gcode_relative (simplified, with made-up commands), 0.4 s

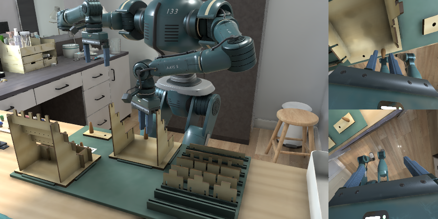R 298 -198 242, 1 0 -100, 0 -100 0, 110. L 382 136 62, 3 0 -100, -26 -97 0, 30. Base. Camera 1035 727 487, -73 -57 -38, -61 79 -1

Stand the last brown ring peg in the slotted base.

T2 G91 G1 X10.8 Y-25.3 Z44.8
